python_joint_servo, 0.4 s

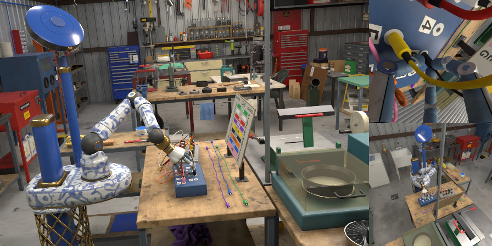R joints -50 59 -82 131 -63 -61 82, 554 -82 991, 66 -1 -75, 75 2 66, 10, tips 0 -19 146, 8 6 143, -9 5 143. Torso joints 579. Base. Camera 471 -1662 1685, 3 96 -27, 100 -6 -7
arm.servo_j([-0.865, 1.032, -1.425, 2.288, -1.095, -1.056, 1.430])
arm.gripper.move(0.010)
arm.move_thumb(0.000, -0.019, 0.146)
arm.move_index(0.008, 0.006, 0.143)
arm.move_middle(-0.009, 0.005, 0.143)
torso.move(0.579)
base.move(0.000, 0.000, 0.000)

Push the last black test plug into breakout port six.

arm.servo_j([-0.874, 1.012, -1.439, 2.270, -1.141, -1.040, 1.462])
arm.gripper.move(0.024)
arm.move_thumb(0.000, -0.018, 0.146)
arm.move_index(0.019, 0.011, 0.148)
arm.move_middle(-0.019, 0.011, 0.148)
